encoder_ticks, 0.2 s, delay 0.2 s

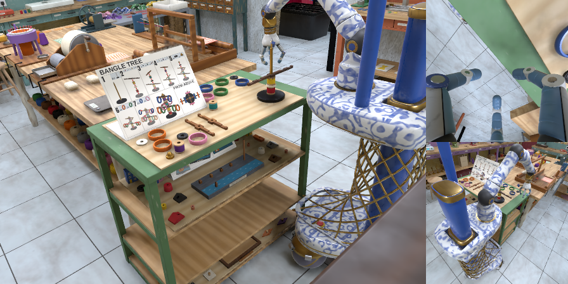R joints 3 41 -4 87 -1 55 -26, 568 -69 946, -6 -5 -100, 94 33 -8, 61, tips 0 -38 140, 33 19 140, -33 19 140. Torso joints 578. Base. Camera -639 1311 1560, 68 -53 -51, -65 -76 -7
2084,2518,1998,3035,2042,2676,1757,61,0,-38,140,33,19,140,-33,19,140,578,0,0,2048

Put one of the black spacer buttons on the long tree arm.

2054,2629,2059,2804,2021,2783,1656,61,0,-38,140,33,19,140,-33,20,140,578,0,0,2048
